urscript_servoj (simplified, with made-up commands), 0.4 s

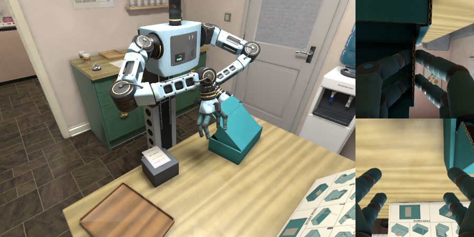R joints 53 53 -58 121 53 -95 -23, 469 -209 183, 32 -7 -95, 16 99 -2, 79, tips 18 -48 131, 19 48 131, -19 47 131, -19 -47 131. L joints 75 27 -127 125 -6 -100 35, 433 93 122, 90 6 -43, -8 100 -2, 0, tips 18 5 130, 19 -7 130, -19 -8 131, -19 5 131. Torso joints 814. Base. Camera 812 -763 663, -58 60 -55, 72 70 -1
right: servoj([0.9176, 0.9219, -1.0181, 2.1185, 0.9269, -1.6652, -0.4054])
right: rq_move(74)
right: set_thumb([0.018, -0.048, 0.131])
right: set_index([0.019, 0.048, 0.131])
right: set_middle([-0.019, 0.047, 0.131])
right: set_ring([-0.019, -0.047, 0.131])
left: servoj([1.3004, 0.4687, -2.2091, 2.1819, -0.1019, -1.7511, 0.6085])
left: rq_move(255)
left: set_thumb([0.018, 0.005, 0.130])
left: set_index([0.019, -0.007, 0.130])
left: set_middle([-0.019, -0.008, 0.131])
left: set_ring([-0.019, 0.005, 0.131])
set_torso([0.814])
set_base([0.000, 0.000, 0.0000])

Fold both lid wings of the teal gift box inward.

right: servoj([1.0183, 0.6208, -0.9230, 1.5869, 1.2165, -1.8109, -0.1933])
right: rq_move(73)
right: set_middle([-0.019, 0.048, 0.131])
right: set_ring([-0.019, -0.048, 0.131])
left: servoj([1.2996, 0.4693, -2.2087, 2.1822, -0.1023, -1.7503, 0.6105])
left: set_thumb([0.018, -0.015, 0.118])
left: set_index([0.019, 0.022, 0.110])
left: set_middle([-0.019, 0.024, 0.108])
left: set_ring([-0.019, -0.025, 0.110])
set_base([0.000, 0.000, -0.0001])
